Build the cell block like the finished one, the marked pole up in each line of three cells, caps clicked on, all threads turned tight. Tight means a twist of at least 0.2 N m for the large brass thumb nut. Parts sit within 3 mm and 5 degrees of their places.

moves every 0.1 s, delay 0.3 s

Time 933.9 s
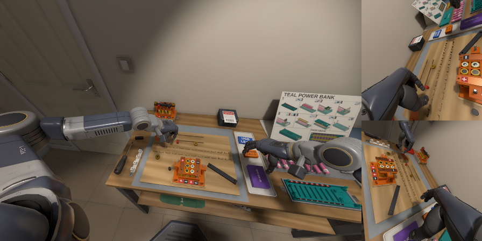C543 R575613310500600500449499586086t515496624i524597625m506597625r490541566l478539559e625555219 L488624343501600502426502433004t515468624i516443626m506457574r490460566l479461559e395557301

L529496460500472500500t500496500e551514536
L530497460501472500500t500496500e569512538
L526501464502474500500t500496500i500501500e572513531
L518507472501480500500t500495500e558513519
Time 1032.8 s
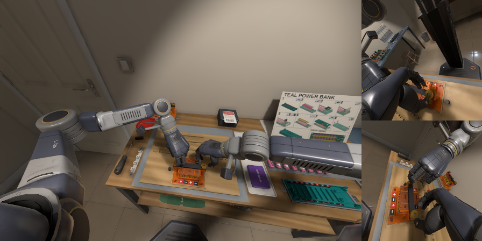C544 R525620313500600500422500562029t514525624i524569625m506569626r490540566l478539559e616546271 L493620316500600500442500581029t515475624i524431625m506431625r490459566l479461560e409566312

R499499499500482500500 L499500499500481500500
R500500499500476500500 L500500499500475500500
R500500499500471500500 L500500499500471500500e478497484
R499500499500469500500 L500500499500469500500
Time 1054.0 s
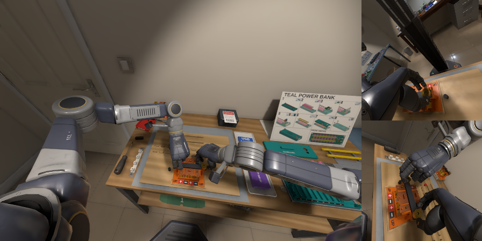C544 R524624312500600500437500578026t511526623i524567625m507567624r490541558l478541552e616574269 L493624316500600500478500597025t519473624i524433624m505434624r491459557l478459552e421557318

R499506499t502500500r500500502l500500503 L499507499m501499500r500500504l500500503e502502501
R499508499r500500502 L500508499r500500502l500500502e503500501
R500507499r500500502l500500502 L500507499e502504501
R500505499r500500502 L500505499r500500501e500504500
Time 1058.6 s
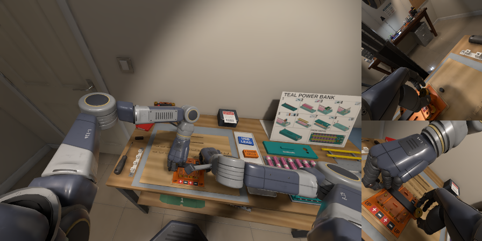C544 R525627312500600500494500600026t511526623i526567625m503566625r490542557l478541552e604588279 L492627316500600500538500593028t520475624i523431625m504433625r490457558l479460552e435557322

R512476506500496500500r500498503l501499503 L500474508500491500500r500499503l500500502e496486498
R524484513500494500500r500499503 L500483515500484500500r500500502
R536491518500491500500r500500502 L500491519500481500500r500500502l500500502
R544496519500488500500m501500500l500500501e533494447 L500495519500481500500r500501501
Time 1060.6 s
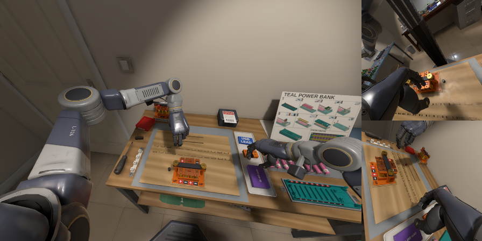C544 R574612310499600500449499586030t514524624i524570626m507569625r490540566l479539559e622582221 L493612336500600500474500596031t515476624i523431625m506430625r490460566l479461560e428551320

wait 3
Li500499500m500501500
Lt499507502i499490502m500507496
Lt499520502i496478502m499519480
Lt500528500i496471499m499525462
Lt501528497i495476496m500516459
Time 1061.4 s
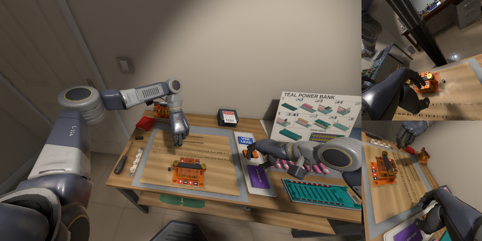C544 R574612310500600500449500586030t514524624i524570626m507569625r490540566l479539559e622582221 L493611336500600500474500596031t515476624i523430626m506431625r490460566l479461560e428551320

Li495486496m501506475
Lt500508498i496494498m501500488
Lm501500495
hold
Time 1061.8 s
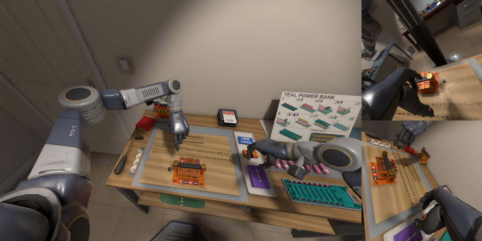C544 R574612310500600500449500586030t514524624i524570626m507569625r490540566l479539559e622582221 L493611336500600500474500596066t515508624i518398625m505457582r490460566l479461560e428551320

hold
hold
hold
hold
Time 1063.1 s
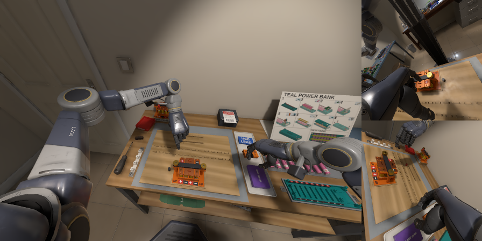C543 R574612310500600500449500586030t514524624i524570626m507569625r490540566l479539559e622582221 L493613338500600500469500595052t515501624i515412625m507457575r490460566l479461560e427553320

L499514512500487500500t500488500i500512500e500507501
L499513512500487500500t500490500i500505500e499505500
L500512511501488500500t500491500i500505500
L499511510501489500500i500502500
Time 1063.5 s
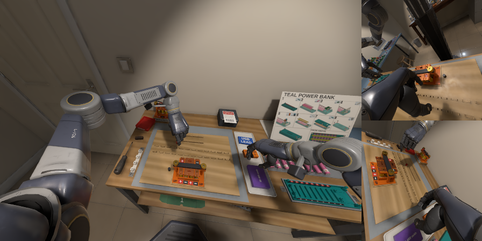C544 R574612310500600500449500586030t514524624i524570626m507569625r490540566l479539559e622582221 L493619343500600500453500588030t515486625i515426625m507457575r490460566l479461560e427556320

L499509508500491500500t501494499i501511498m500500499l500500499
L500508507500493499500t500498500i500503500l500499500
L500509508500492499500t500493499i500506499l500500499
L499511510501490500500t501482496i502514496m500500497r500499498l500500498
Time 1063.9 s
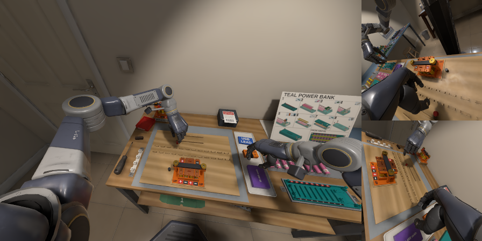C544 R574613310500600500449500586030t514524624i524570626m507569625r490540566l479539559e622582221 L493624348500600500439500579017t515477624i516433625m507457574r490460566l479461560e426559320

L499512511501488500500t500498500i500501500m499500500r500499500l500501500
L499513512500488500500t500505501i499492502r500500501l500500501e500506499
L499513512500488500500t499509502m500500502e500505499
R499500499 L500513511500488500500e500508499
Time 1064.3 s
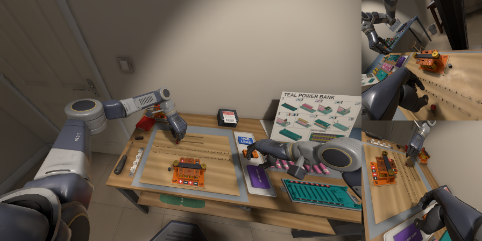C544 R574613310500600500449500586030t514524624i524570626m507569625r490540566l479539559e622582221 L493629352500600500428500569000t516465622i517444623m506457572r490460564l479461558e425563319

L500511509500489500500e501506500
L500508508501492500500e502505500
L499506505501494500500e500506500
L499504503500495500500e500504500
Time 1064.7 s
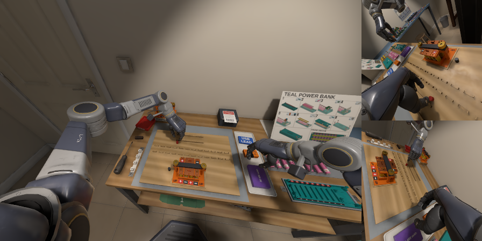C544 R574613310500600500449500586030t514524624i524570626m507569625r490540566l479539559e622582221 L493635357500600499416500555014t515474624i515433626m506457574r490460566l479461559e425565319

L499501502e502500500
Le502501500
hold
R499499499
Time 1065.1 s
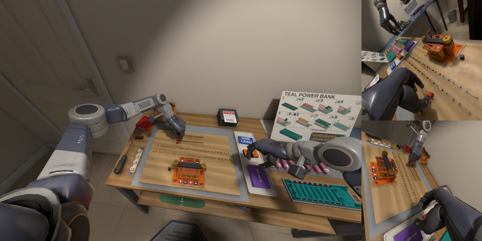C544 R574612310500600500449500586030t514524624i524570626m507569625r490540566l479539559e622582221 L493637360500600500413500549014t515474624i515433626m506457574r490460566l479461559e425566319

hold
hold
L499504498
L500509497501500499500
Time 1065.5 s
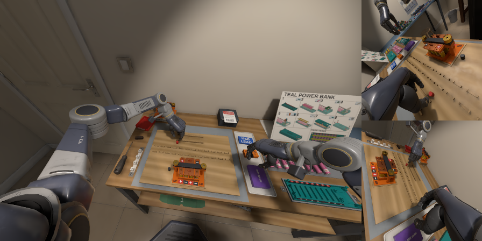C544 R574612310500600500449500586030t514524624i524570626m507569625r490540566l479539559e622582221 L493637360500600500413500549014t515474624i515433626m506457574r490460566l479461559e425566319

L500514497
L500518497
L500516498e506507501
L500512499
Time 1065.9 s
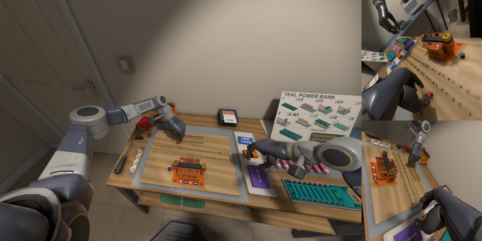C544 R574612310500600500449500586030t514524624i524570626m507569625r490540566l479539559e622582221 L493640359500600500413500549014t515474624i515433626m506457574r490460566l479461559e425569319

L500508499
L499505498
L499502499
hold
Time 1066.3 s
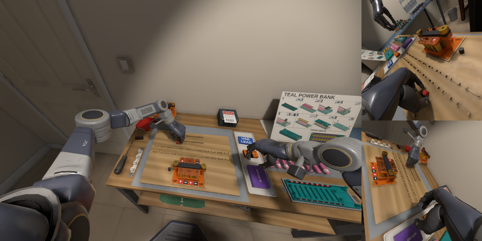C544 R574612310500600500449500586030t514524624i524570626m507569625r490540566l479539559e622582221 L494647359500600500413500549014t515474624i515433626m506457574r490460566l479461559e426572319

hold
hold
Le501505499
Le500514497
Le500520496
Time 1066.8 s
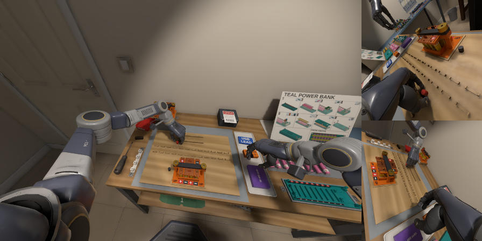C544 R574612310500600500449500586030t514524624i524570626m507569625r490540566l479539559e622582221 L494647359500600500413500549014t515474624i515433626m506457574r490460566l479461559e427572319

Le500520495
L500499499e502520495
Le504520494
Le505520494
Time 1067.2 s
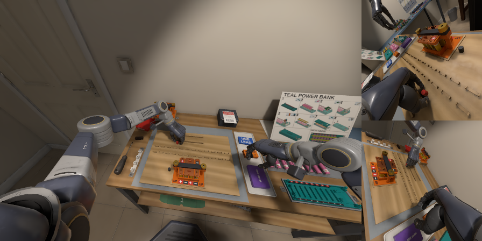C544 R574613310500600500449500586030t514524624i524570626m507569625r490540566l479539559e622582221 L494648359501600500413500549014t515474624i515433626m506457574r490460566l479461559e426580317

Le507520494
Le508519494
Le509518494
Lt500495500i500506500e510516494
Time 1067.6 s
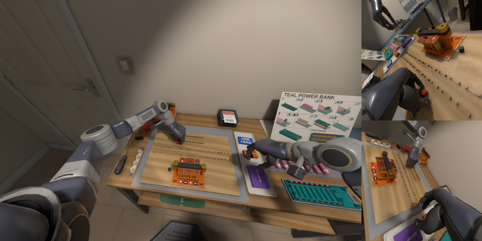C544 R574613310500600500449500586030t514524624i524570626m507569625r490540566l479539559e622582221 L494647359501600500413500549014t515474624i515433626m506457574r490460566l479461559e427589314

hold
Lt500495500i500506500e504505498
Lt500496500i501506500
Lt500496500i501506500
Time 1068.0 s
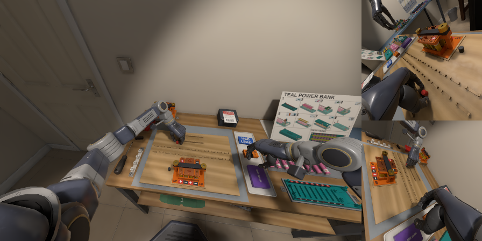C544 R574613310500600500449500586030t514524624i524570626m507569625r490540566l479539559e622582221 L494648359501600500413500549010t515471624i515436626m506457574r490460566l479461559e430595312

L499499499t500496500i501507500
Lt500497499i500505498
Lt501490497i502511496m500500498r500500498l500500498
Lt502483494i503516493m500500497r500500497l501500497
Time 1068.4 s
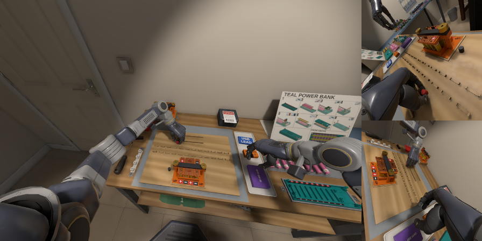C544 R574612310500600500449500586030t514524624i524570626m507569625r490540566l479539559e622582221 L494647359500600500413500549003t515467625i516442626m506457574r490460566l479461559e431596311

Lt502482493m500500497r500500497
L499499499t502482494i503517493m500500497r500500497l501499497
L499496499m500500497r500500497
L499492499i502518493m500500497r500500497l500500498
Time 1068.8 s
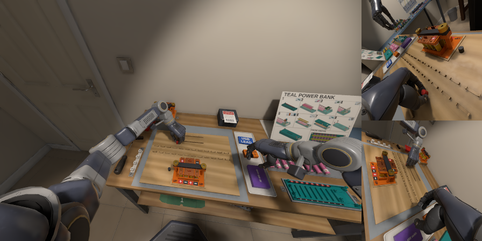C544 R574612310500600500449500586030t514524624i524570626m507569625r490540566l479539559e622582221 L494647359500600500413500549001t515466624i517444626m506457572r490460564l479461557e431596311

L499486499m500500497r500500497l500500498
L500479497
L501473488500497500500t505484495m500500497r500499498l500499498
L501470477500494500500
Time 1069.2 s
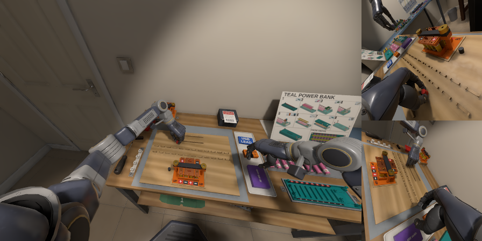C544 R574612310500600500449500586030t514524624i524570626m507569625r490540566l479539559e622582221 L494645359500600501413500549000t513465624i519444626m506457568r490460560l479460554e430595312

L502472465500491500500
L504475457499488500500t505483494m500499498r499499498l500499499e477513481
L504480459499489500500e481511483
L503485465500491500500e487510486
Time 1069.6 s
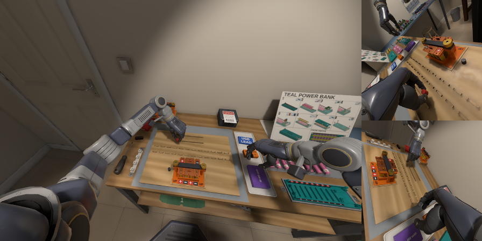C544 R574612310500600500449500586030t514524624i524570626m507569625r490540566l479539559e622582221 L494633352500600501410500543000t514466624i518444626m506457565r491459558l479459552e423598308

L503490473499493500500m500499499r500498499e491509489
L502492477499494500500
L503491472500492500500
L503489464500490500500
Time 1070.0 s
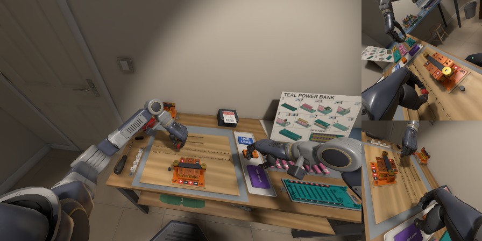C543 R574613310500600500449500586030t514524624i524570626m507569625r490540566l479539559e622582221 L496625336500600501404500528001t516466624i518444626m506455563r490458556l478458551e416602301

L503489458499490500500
L504492459499490500500
L503500469500491500500t505483494e496510487
L502507480500494500500e496509487
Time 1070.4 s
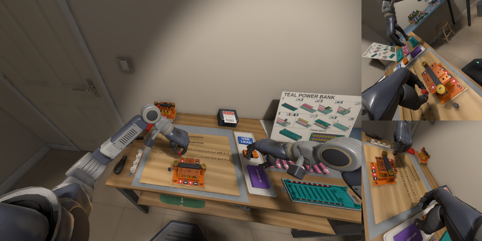C544 R574613310500600500449500586030t514524624i524570626m507569625r490540566l479539559e622582221 L498621322500600501401500515002t516466624i518444626m506455562r490457556l478458551e413607295

L501510490
L499510497
L499506500
hold
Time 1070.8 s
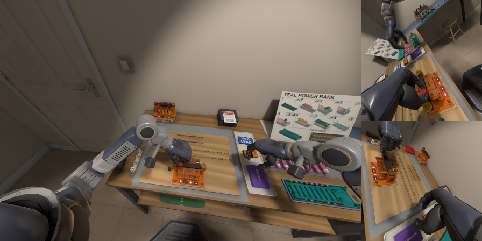C543 R574613310500600500449500586030t514524624i524570626m507569625r490540566l479539559e622582221 L499622310500600500400500504002t518466624i518444626m506455562r490457556l478458551e412611290

hold
L499500499
L499502499
L498503500
L498504501
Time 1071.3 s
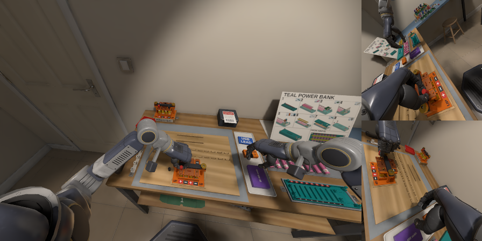C543 R574613310500600500449500586030t514524624i524570626m507569625r490540566l479539559e622582221 L499625310500600500400500504002t518466624i518444626m506455562r490457556l478458551e412612289

L499504501
L499504500
L499504499
L499506499
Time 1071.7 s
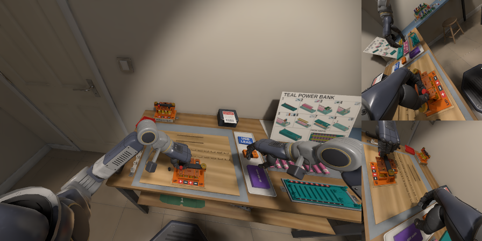C543 R574613310500600500449500586030t514524624i524570626m507569625r490540566l479539559e622582221 L499626311500600500400500504002t518466624i518444626m506455562r490457556l478458551e412613287

L499508499
L498507499
hold
hold
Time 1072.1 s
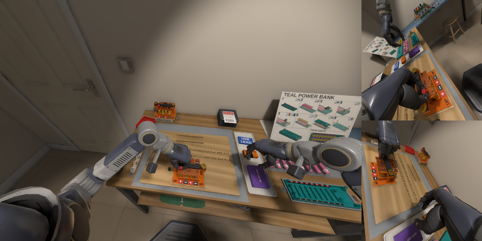C543 R574613310500600500449500586030t514524624i524570626m507569625r490540566l479539559e622582221 L499628311500600500400500504002t518466624i518443626m506455562r490457556l478458551e412615286

hold
Lt501492498i500510497
Lt500501500i500501500
Lt500502500i500499500
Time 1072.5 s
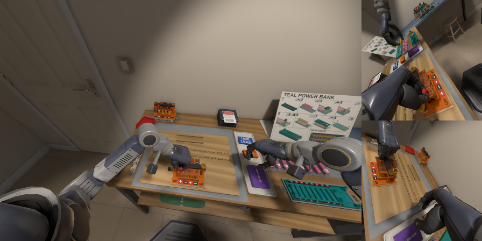C543 R574613310500600500449500586030t514524624i524570626m507569625r490540566l479539559e622582221 L499630311500600500400500504002t518465624i518443626m506455562r490457556l478458551e412615285

Lt500503500i500498500
Lt500503500i500497499
L499499499t499507500i499491499m500501503r500501502l500501501
L500495499t498505500i498491499m500501506r500503503l500502504
